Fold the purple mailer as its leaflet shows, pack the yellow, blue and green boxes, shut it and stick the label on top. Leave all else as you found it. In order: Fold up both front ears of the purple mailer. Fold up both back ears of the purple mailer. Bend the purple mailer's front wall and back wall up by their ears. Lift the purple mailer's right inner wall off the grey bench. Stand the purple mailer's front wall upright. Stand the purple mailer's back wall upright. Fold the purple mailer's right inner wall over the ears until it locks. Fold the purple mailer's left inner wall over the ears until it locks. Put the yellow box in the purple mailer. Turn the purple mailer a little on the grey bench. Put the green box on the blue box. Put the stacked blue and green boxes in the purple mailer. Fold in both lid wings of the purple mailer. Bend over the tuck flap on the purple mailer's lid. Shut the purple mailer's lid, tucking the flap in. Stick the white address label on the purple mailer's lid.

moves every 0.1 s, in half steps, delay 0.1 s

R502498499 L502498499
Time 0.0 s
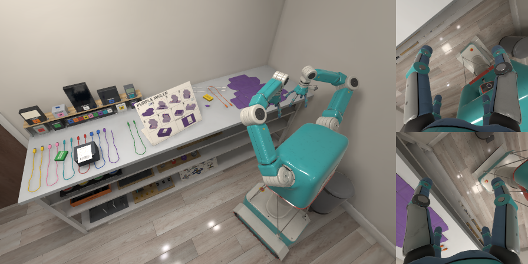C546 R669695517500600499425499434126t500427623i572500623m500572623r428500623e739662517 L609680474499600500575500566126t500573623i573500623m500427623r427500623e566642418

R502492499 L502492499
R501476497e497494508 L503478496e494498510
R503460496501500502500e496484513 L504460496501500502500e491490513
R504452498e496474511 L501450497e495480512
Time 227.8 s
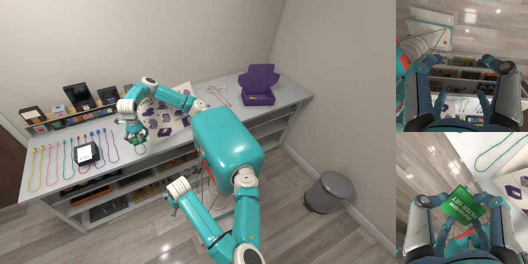C546 R427678413500600500583500556064t500461623i535500623m500538623r472500623e433645483 L483696339486597522478518404094t500554623i553500623m500446623r446500623e540656276

B434500490
B437500490
B440500490
B444501489
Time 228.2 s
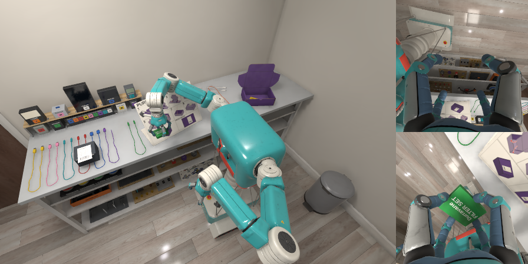C546 R454678426500600500584500555064t500461623i535500623m500538623r472500623e461645495 L510695351486597522477518404094t500554623i553500623m500446623r446500623e566656287

B447501489
B453500492
B457500492
Ri483501496r517501494 B463500491
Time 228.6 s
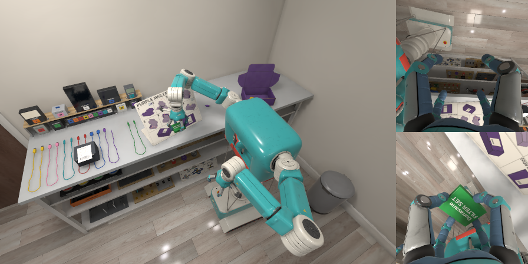C546 R476678436500600500584500554064t500461623i535500623m500538623r472500623e483645505 L531695360486597522476518405094t500554623i553500623m500446623r446500623e586656296

B468501491
B473500492
B479500494
B485500494
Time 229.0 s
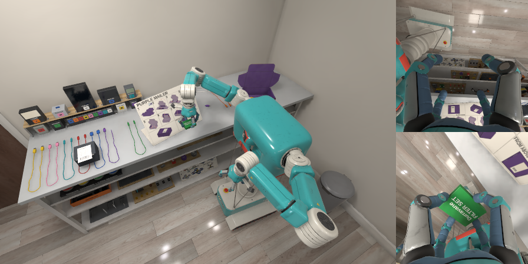C546 R490678442500600500585500553064t500461623i535500623m500538623r472500623e498645512 L543695366487597522475518405094t500554623i553500623m500446623r446500623e598656301

B491500495
hold
hold
hold
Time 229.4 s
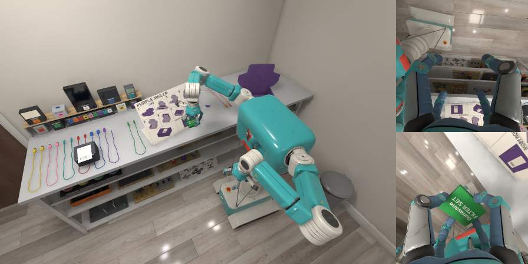C546 R494678445500600500585500552064t500461623i535500623m500538623r472500623e503645514 L547695368487597522474518405094t500554623i553500623m500446623r446500623e601656303

hold
R508494525e512486528
R511492553500502500500e521482554
R517490581500504500500e524494578
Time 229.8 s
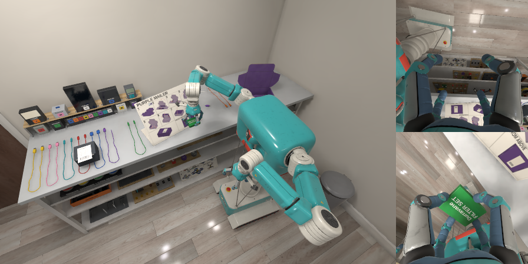C546 R494678447500600500585500552064t500461623i535500623m500538623r472500623e504644516 L547696368487597522474518405094t500554623i553500623m500446623r446500623e601656303

R521490599500504500500e530504595
R524488609500504500500e540506601
R525486611500504500500
R525486611502504499500
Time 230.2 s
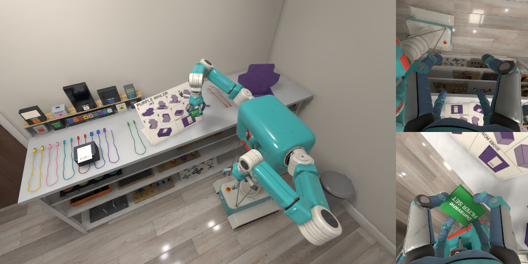C546 R498676467499600500587501549064t500461623i535500623m500538623r472500623e511644536 L546696368487597522474518405094t500554623i553500623m500446623r446500623e600656303

R522488610502504499500
R522488610
R525488611500504500500
R525488611
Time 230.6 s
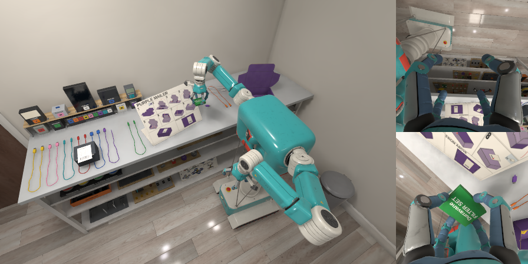C546 R503674492500600500588500547064t500461623i535500623m500538623r472500623e524647556 L546696368487597522474518405094t500554623i553500623m500446623r446500623e600656302

R522490610502504499500
R519496609502504499500
R518504607
R517512608
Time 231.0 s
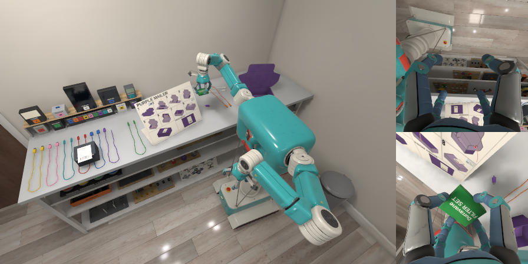C546 R507673516500600500590500544064t500461623i535500623m500538623r472500623e543652571 L547696368487597522474518405094t500554623i553500623m500446623r446500623e600656302

R514518607
R511520606
R509522607502500499500i483501495r517501493e584504511
R501524603e574486501
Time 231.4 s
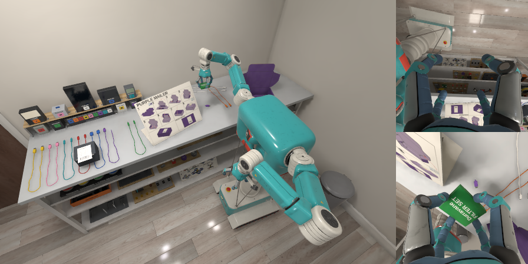C546 R510677541500600500590501544064t500461623i535500623m500538623r472500623e563657578 L547696368487597522474518405094t500554623i553500623m500446623r446500623e600656302

R487528598e555476493
R468536592e521482494
R453542584i483501496r516501494
R444546580i483501496r516501494
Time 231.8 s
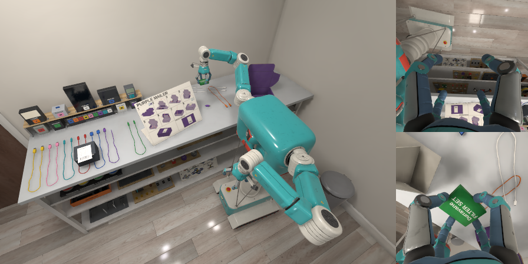C546 R507684563500600500590500544064t500461623i535500623m500538623r472500623e575654577 L547695368487597522474518405094t500554623i553500623m500446623r446500623e600656303

R440546575i483501496r516501494
R429546558500500500500i483501495r516501494
R415546541i482501495r516501494
R405546526i482501495r516501494
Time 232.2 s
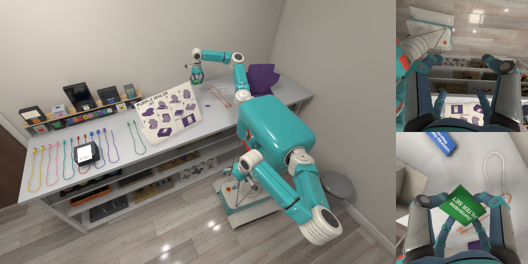C546 R493695579500600500590500543064t500461623i535500623m500538623r472500623e565653577 L547695368487597522474518405094t500554623i553500623m500446623r446500623e601656302

R403544517i482501495r516501494
R420536511i483501495r516501494
R443526507i483501495r516501494
R470510502i482501495r516501494
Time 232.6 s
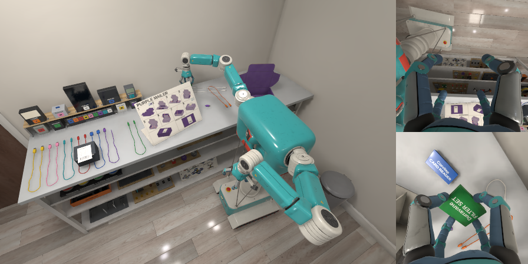C546 R474705583500600500590500543064t500461623i535500623m500538623r472500623e545657573 L546696368487597522474518405094t500554623i553500623m500446623r446500623e601656302

Ri483501495r516501494
Ri483501495r516501494
R503496501i483501495m501482496r516501494
R499500498i483501495m501482496r516501494
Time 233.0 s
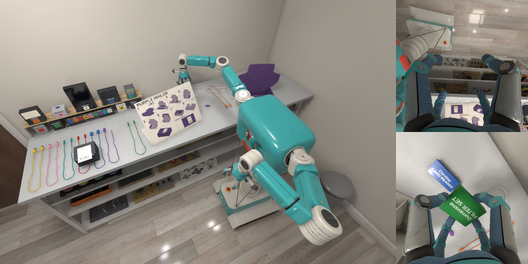C546 R470707584500600500590500544064t500461623i535500623m500538623r472500623e541658572 L547695368487597522474518405094t500554623i553500623m500446623r446500623e601656303

R489512492i483501495m501482496r516501494
R478526482i483501495m501482496r516501494
R465542471i483501495m501482496r516501494
R457554464500502500500i483501495m501482496r516501494
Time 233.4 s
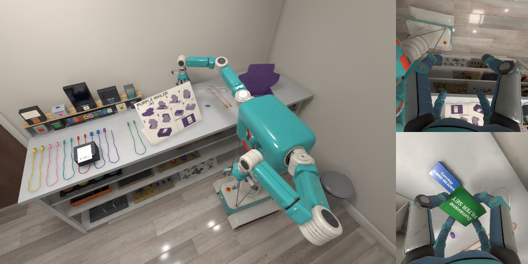C546 R467710582500600500590500544064t500461623i535500623m500538623r472500623e539659571 L547695368487597522474518405094t500554623i553500623m500446623r446500623e601656303

R456560466t500511498i483501495m501482496r516501494
R462560470i483501495m501482496r516501494
R477552480i483501495m501482496r516501494
R489544492i483501496m501482496r516501494
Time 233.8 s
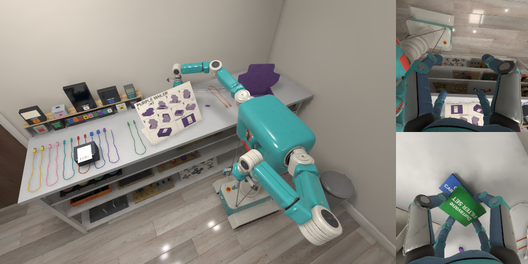C546 R457724574500600500590500543064t500460623i535500623m500538623r472500623e530663567 L547696368487597522474518405094t500554623i553500623m500446623r446500623e601656303

R497530499i483501496m501482496r516501494
R500516500i483501496m501482496r516501494
Ri483501495m501482496r516501494
Ri483501495m501482496r516501494
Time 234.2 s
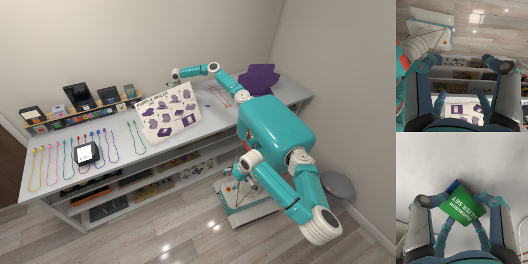C546 R456730573500600500591500542064t500460623i535500623m500538623r473500623e528666566 L547695368487597522474518405094t500554623i553500623m500446623r446500623e601656302

R503504501i483501495m501482496r516501494
Ri483501496m501482496r516501494
Rt500509499i487501497m501487497r512501496
Rt500503500i495500500m500495500r504500499
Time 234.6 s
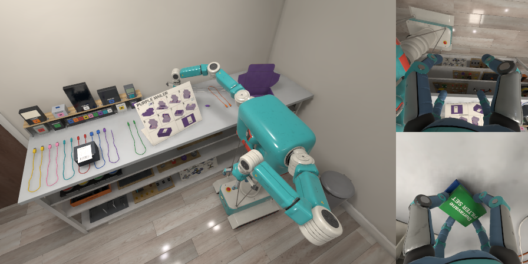C546 R456730573499600500591500543064t500460623i535500623m500538623r473500623e528666567 L547696368487597522474518405094t500554623i553500623m500446623r446500623e601656302

Rt500499500i501500500m500501500r499500500
Rt500498500i502500500m500502500r498500500
Rt500497500i503500500m500503500r497500500
Rt500496500i504500500m500504500r496500500
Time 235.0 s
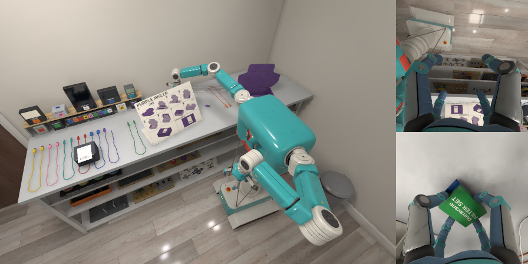C546 R456731573500600500591500543068t500458623i537500623m500540623r471500623e528666567 L547696368487597522474518405094t500554623i553500623m500446623r446500623e601656302

R503498501500502500500t500488500i513500500m500512500r479500500
Rt500481500i520500500m500519500r472500500
Rt500485500i519500500r474500500
Rt500492500
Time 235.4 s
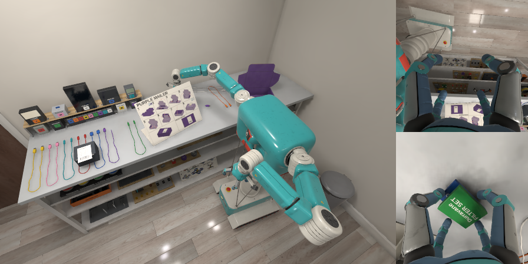C546 R456731573500600500591500542089t500448624i547500624m500550623r456500624e528666567 L547695368487597522474518405094t500554623i553500623m500446623r446500623e601656303

hold
hold
hold
hold
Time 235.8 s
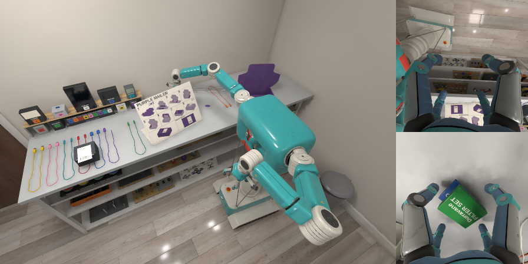C546 R456731573500600500591500542107t500440624i560500624m500560623r440500623e528666567 L547695368487597522474518405094t500554623i553500623m500446623r446500623e601656303

hold
hold
hold
hold
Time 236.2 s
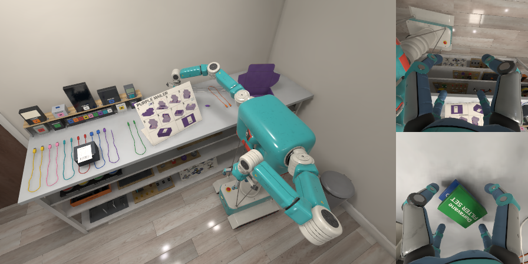C546 R456731573500600500591500542107t500440624i560500624m500560623r440500623e528666567 L547696368487597522474518405094t500554623i553500623m500446623r446500623e601656302

R499498503
R498498505
hold
R501496502
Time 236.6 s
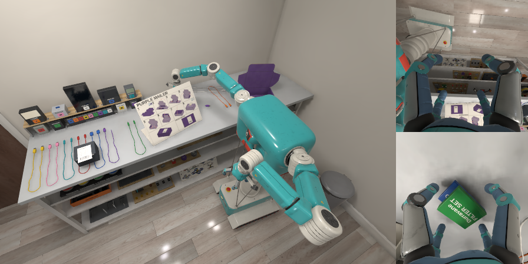C546 R456731574500600500591500542107t500440624i560500624m500560623r440500623e527666566 L547696368487597522474518405094t500554623i553500623m500446623r446500623e601656302

hold
R500498500
hold
R501506502
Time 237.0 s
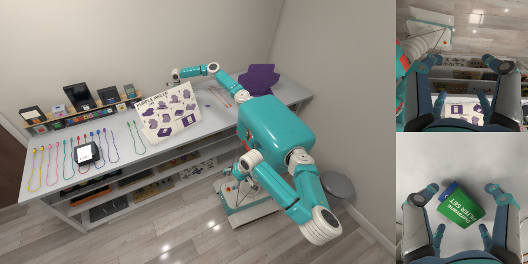C546 R456731574500600500591500542107t500440624i560500624m500560623r440500623e527666566 L547696368487597522474518405094t500554623i553500623m500446623r446500623e601656302

R503514501
R502514499
R500510500
hold
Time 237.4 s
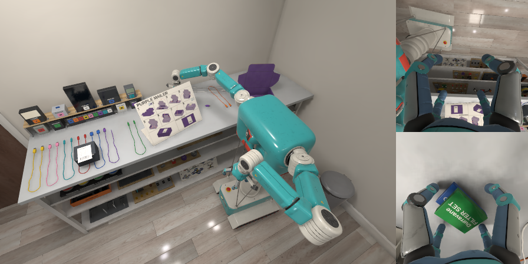C546 R456734574500600500591500542107t500440624i560500624m500560623r440500623e527667566 L547696368487597522474518405094t500554623i553500623m500446623r446500623e601656302

hold
hold
Rt500506500i496500500m500495500r505500500
hold
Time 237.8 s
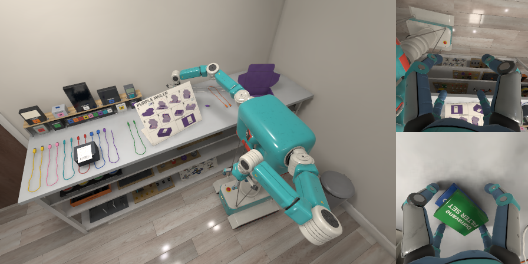C546 R455735574500600500591500542107t500440624i560500624m500560623r440500623e527667566 L547696368487597522474518405094t500554623i553500623m500446623r446500623e601656302

Rm500495500r505500500
Ri496500499m500495500r505500500
Rm500494500r505500500
Rt500497500i496500500r505500500
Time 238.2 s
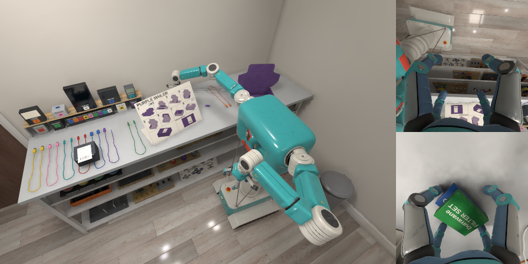C546 R455735574500600500591500542095t500445624i555500623m500554623r446500623e527667566 L547696368487597522474518405094t500554623i553500623m500446623r446500623e601656302

Ri495500500m500495500r505500500
Ri494500500m500495500r505500500
Rm500495500r505500500
Ri495500500m500495500r505500500
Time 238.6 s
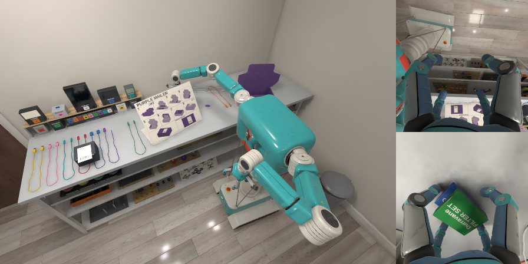C546 R455735574500600500591500542093t500443624i549500623m500549623r452500623e527667566 L547696368487597522474518405094t500554623i553500623m500446623r446500623e601656302

Ri495500500m500495500r505500500
Ri495500500m500495500r505500500
Ri495500500m500495500r505500500
Ri495500500m500499500r505500500
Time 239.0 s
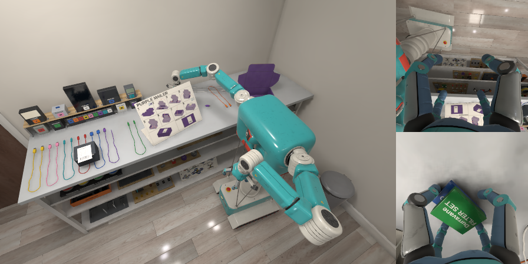C546 R455735574500600500591500542089t500442624i544500623m500545623r457500623e527667566 L547696368487597522474518405094t500554623i553500623m500446623r446500623e601656302

Ri495500500r505500500
Ri495500500r505500500
Ri495500500r505500500
Ri495500500r505500500
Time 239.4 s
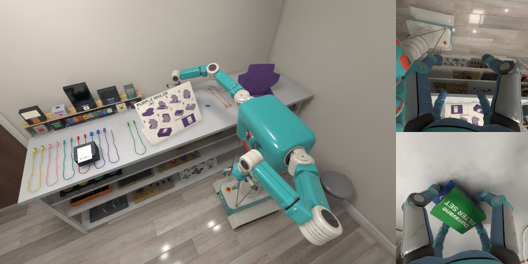C546 R455735574500600500591500542089t500442623i539500623m500544623r462500623e527667566 L547696368487597522474518405094t500554623i553500623m500446623r446500623e601656302

Ri495500500r505500500
Ri495500500r505500500
Ri495500500r505500500
Ri495500500r505500500
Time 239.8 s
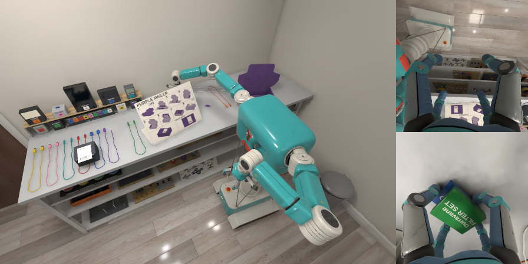C546 R455735574500600500591500542089t500442623i534500623m500544623r468500623e527667566 L547696368487597522474518405094t500554623i553500623m500446623r446500623e601656302

Ri495500500r505500500
Ri498500500r505500500
Rt500504500m500499500r501500500
Rt500511500i493500498m500492499r506500498
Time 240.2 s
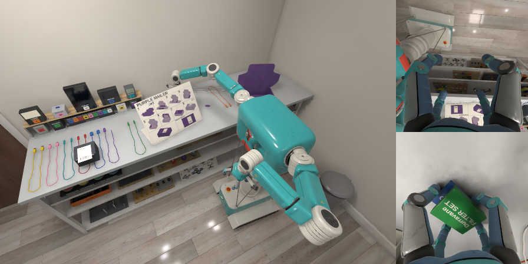C546 R455735574500600500591500542089t500442623i531500623m500544623r472500623e527667566 L547696368487597522474518405094t500554623i553500623m500446623r446500623e601656302

Rt500516500i486500496m500485498r512500496
Rt500517499i482500493m500480496r516500493
Ri483500494m500479496r513500495
hold
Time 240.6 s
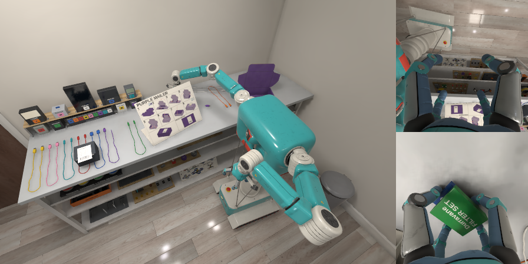C546 R455735574500600500591500542085t500446623i529500623m500544623r475500622e527667566 L547696368487597522474518405094t500554623i553500623m500446623r446500623e601656302

Ri484501494m500480497r511501496
Ri484501494m501481497r511501496
hold
Ri484501494m501480497r511501496
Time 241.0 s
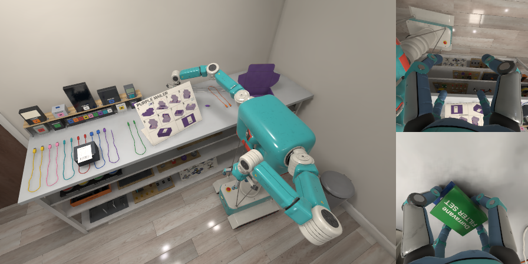C546 R455735574500600500591500542085t500446623i529500623m500544623r475500622e527667566 L547696368487597522474518405094t500554623i553500623m500446623r446500623e601656302

Ri484502494m501480497r511502496
Ri484502494m501480497r511502496
Ri484502494m501480497r511502496
Ri484502495m501480497r511502496
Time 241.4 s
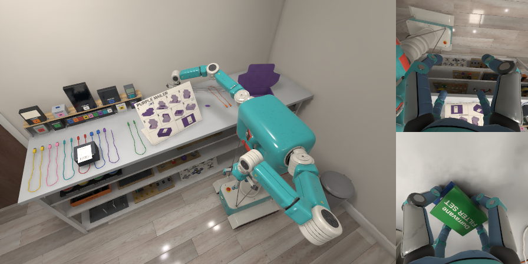C546 R455735574500600500591500542085t500446623i529500623m500544623r475500622e527667566 L547696368487597522474518405094t500554623i553500623m500446623r446500623e601656302

Ri484502495m502480497r511502496
Ri484503494m502480496r511503496
Ri484503494m502480496r511503496
Ri484503494m502481497r511503496
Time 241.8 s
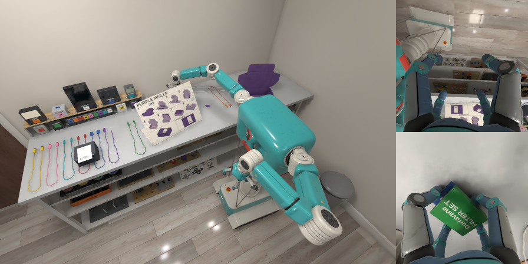C546 R455735574500600500591500542085t500446623i529500623m500544623r475500622e527667566 L547696368487597522474518405094t500554623i553500623m500446623r446500623e601656302

Ri484503494m502481497r511503496
Ri484503494m502481497r511503496
Ri484503494m502481496r511503496
Ri484503494m502481496r510504496
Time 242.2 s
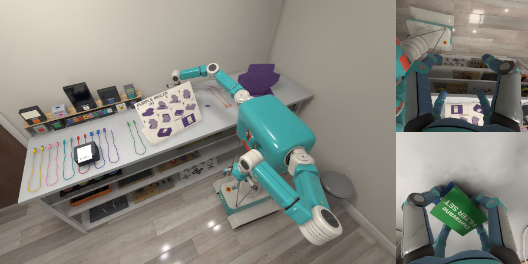C546 R455735574500600500591500542085t500446623i529500623m500544623r475500622e527667566 L547696368487597522474518405094t500554623i553500623m500446623r446500623e601656302

Rt500514500i483504494m502481497r510504497
Ri483504494m502481497r510504497
Ri483504494m502481497r510504497
Ri483504494m503481496r510504496
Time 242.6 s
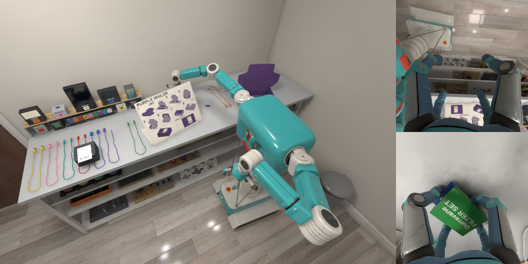C546 R455735574500600500591500542085t500446623i529500623m500544623r475500622e527667566 L547696368487597522474518405094t500554623i553500623m500446623r446500623e601656302

Ri483504494m503480496r510504496
R502490499i483504494m503481496r510504496
R502478499i483504494m503481497r510504497
R504462503i483504494m503481497r510504497
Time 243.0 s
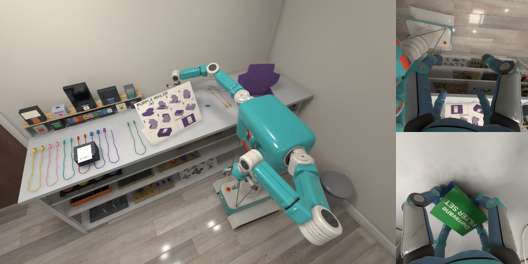C546 R455734574500600500591500542085t500446623i529500623m500544623r475500622e527667566 L547696368487597522474518405094t500554623i553500623m500446623r446500623e601656302

R507446505t500513500i483504494m503481497r510505497
R517436512i483505493m503481496r510505496
R532432520i483505493m503480496r510505496
R543432528i483505493m503480496r510505496
